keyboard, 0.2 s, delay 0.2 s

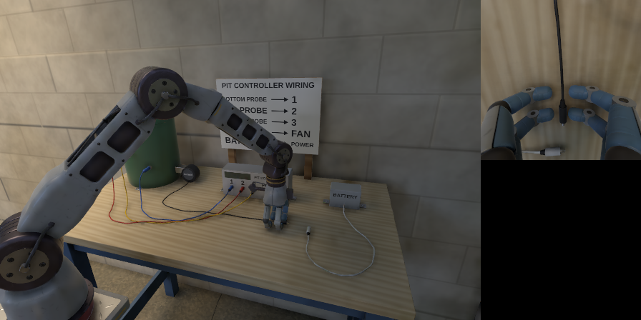R 88 559 797, 1 100 0, 37 0 93, 22, tips 18 -19 130, 18 19 130, -18 18 130, -18 -18 130. Base. Camera 556, -2 38 93, 100 6 0

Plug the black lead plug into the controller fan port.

> x10 index 0 -2 0 middle 0 -1 0 ring 0 2 0
